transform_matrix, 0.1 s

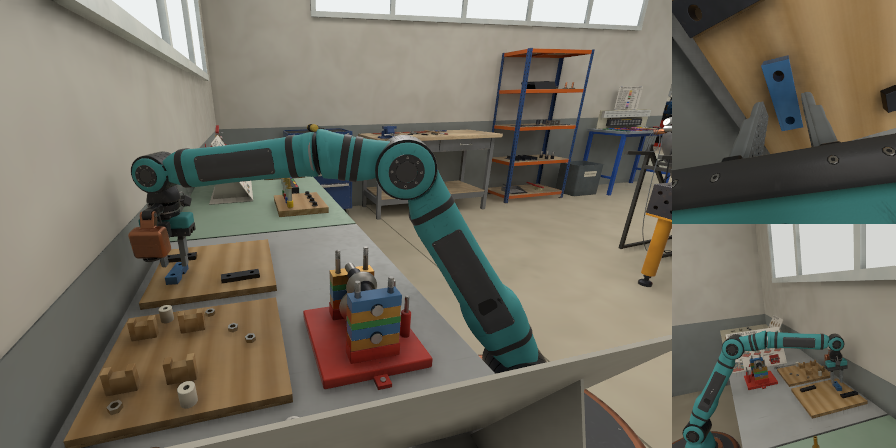R 865 -301 910, 0 0 -100, -99 17 0, 38. Base. Camera 667 551 1282, -23 -91 -34, -97 25 -1
matrix: -0.171 -0.985 0.002 0.865 -0.985 0.171 -0.003 -0.301 0.002 -0.002 -1.000 0.910; gripper: 0.038
base: 0.000 0.000 0.000

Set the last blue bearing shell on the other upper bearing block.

matrix: -0.163 -0.987 0.003 0.865 -0.987 0.163 -0.003 -0.302 0.002 -0.003 -1.000 0.895
